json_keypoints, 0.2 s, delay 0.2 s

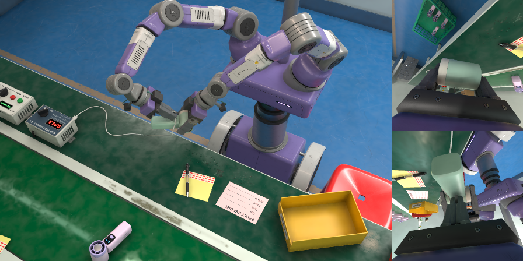R 480 -206 903, -37 60 -71, -85 -52 0, 5. L 463 -181 860, 33 -52 -79, 85 53 1, 72. Camera 1239 383 1983, -53 -34 -77, -51 86 -4
{"right": {"points": [523.9, -278.4, 988.2, 490.3, -199.7, 903.1, 469.0, -212.8, 903.2]}, "left": {"points": [423.5, -118.8, 954.4, 501.8, -156.4, 859.8, 423.8, -205.2, 859.3]}}

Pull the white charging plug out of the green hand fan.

{"right": {"points": [524.2, -279.1, 1006.2, 488.4, -201.7, 921.1, 471.4, -212.2, 921.1]}, "left": {"points": [423.3, -118.5, 954.9, 497.7, -158.8, 860.4, 427.8, -202.5, 860.0]}}
